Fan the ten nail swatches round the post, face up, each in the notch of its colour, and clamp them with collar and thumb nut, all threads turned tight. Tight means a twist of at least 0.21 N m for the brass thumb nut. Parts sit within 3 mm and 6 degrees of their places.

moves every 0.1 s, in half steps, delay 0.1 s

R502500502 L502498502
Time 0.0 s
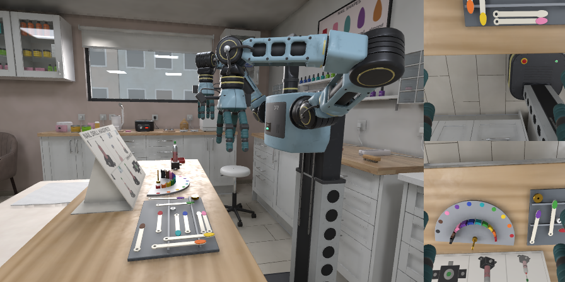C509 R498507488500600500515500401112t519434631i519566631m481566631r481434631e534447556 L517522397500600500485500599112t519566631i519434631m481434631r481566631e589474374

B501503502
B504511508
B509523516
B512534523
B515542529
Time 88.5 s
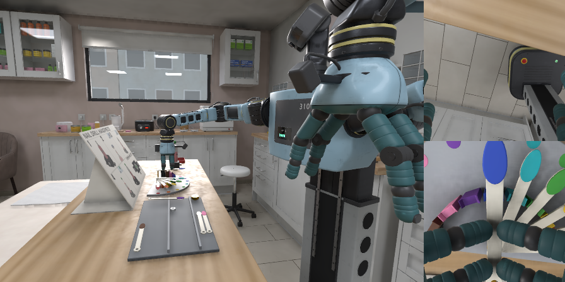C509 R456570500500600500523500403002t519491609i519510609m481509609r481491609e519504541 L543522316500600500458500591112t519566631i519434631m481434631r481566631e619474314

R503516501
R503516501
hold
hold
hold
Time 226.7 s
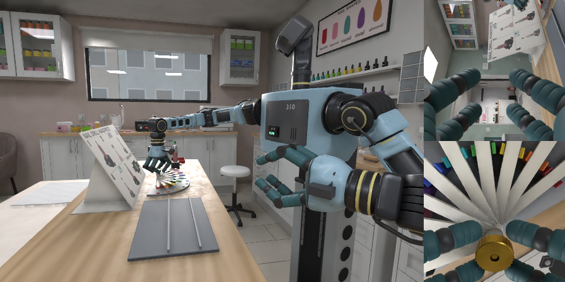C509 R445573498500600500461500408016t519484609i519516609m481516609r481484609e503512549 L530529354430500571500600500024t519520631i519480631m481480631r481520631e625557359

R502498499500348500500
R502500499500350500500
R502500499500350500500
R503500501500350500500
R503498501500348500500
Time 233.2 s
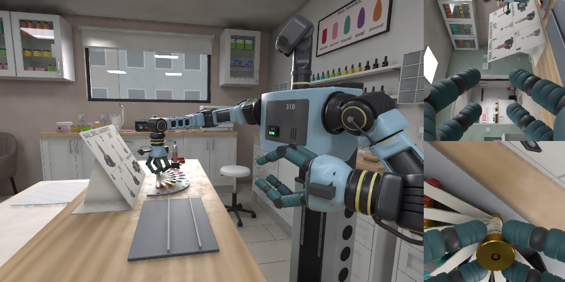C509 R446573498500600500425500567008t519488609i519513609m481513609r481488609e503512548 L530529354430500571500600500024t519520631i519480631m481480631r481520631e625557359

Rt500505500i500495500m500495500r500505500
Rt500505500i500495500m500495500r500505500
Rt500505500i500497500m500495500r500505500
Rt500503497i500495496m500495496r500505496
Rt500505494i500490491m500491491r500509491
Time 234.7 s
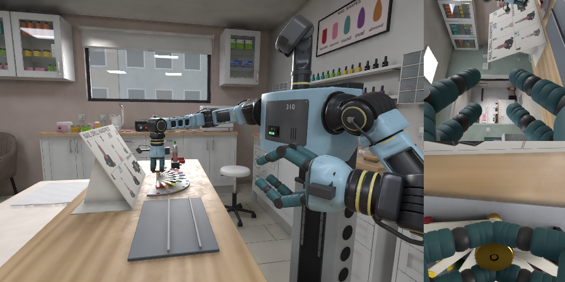C509 R445573498500600500500500600000t519495608i519503608m481505608r481497608e503512548 L530529354430500571500600500024t519520631i519480631m481480631r481520631e625557359

R502498499500616500500t500497499i500504498m500502498r500496498
R501498497500586500500t500489503i500513502m500509501r500488501
Rt500488504i500515503m500512503r500486503
Rt500490503i500514503m500510502r500486503
Rt500496501m500505501
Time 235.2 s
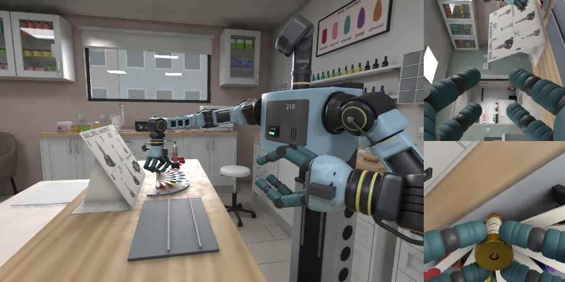C509 R445573498500600500550500586012t519485609i519513608m481514609r481487608e503513548 L531529354430500571500600500024t519520631i519480631m481480631r481520631e625557359

Ri500502501m500501500r500498501
Rt500501500i500499500r500502500
Ri500498500
Rt500496500i500503500m500504500r500497500
R503482501t500490501i500509501m500510501r500490501
R503462501
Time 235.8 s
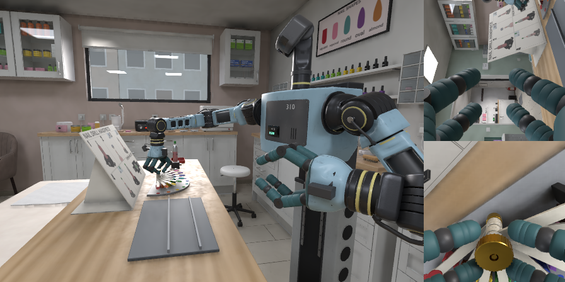C509 R445573498501600500552500586021t519481610i519519609m481518609r481482609e503513548 L530529354430500571500600500024t519520631i519480631m481480631r481520631e625557359

R504440501i500506501
R506424500m500503501r500497501
R518416505500496500500
R534414508500492500500
R560412518500484500500
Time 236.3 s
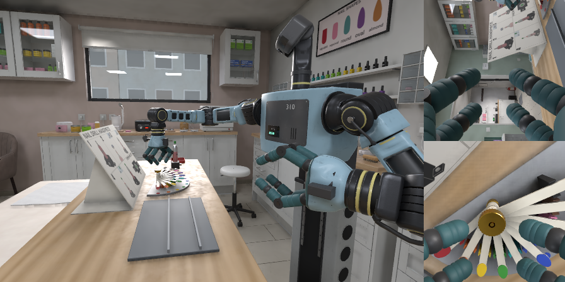C509 R447561498500600500551500586036t519474610i519526610m481526611r481474611e503510549 L530529354430500571500600500024t519520631i519480631m481480631r481520631e625557359

R588412526500476500500
R600418531500472500500
R598428530501472497500
R581444524501476497500
R562458518501482496500
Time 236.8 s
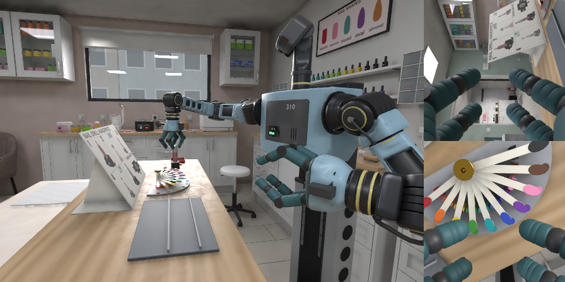C509 R463544503499600500536501593036t519474610i519526610m481527611r481473611e513503558 L531529354430500572500600500024t519520631i519480631m481480631r481520631e625557359

R539474511
hold
hold
R507498502500498500500
R504498501500498500500
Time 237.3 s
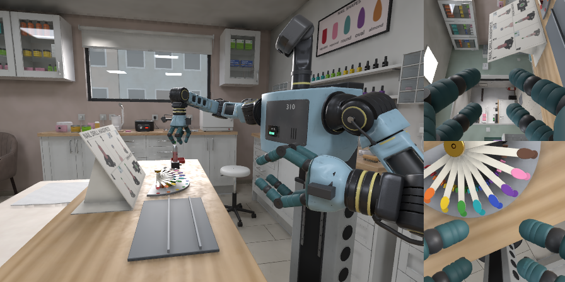C509 R469540505500600500531500595036t519474610i519526610m481527611r481473611e518500561 L530529354430500571500600500024t519520631i519480631m481480631r481520631e625557359

hold
hold
hold
hold
hold
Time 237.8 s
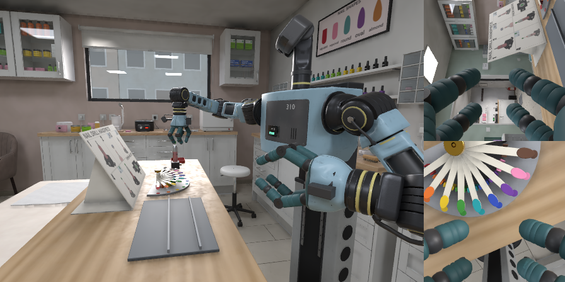C509 R469540505500600500530500595036t519474610i519526610m481527611r481473611e519500561 L530529354430500571500600500024t519520631i519480631m481480631r481520631e625557359

hold
hold
hold
hold
hold
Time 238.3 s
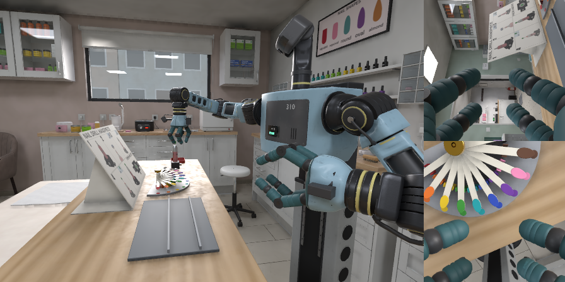C509 R469540505500600500530500595036t519474610i519526610m481527611r481473611e519500561 L530529354430500571500600500024t519520631i519480631m481480631r481520631e625557359

done
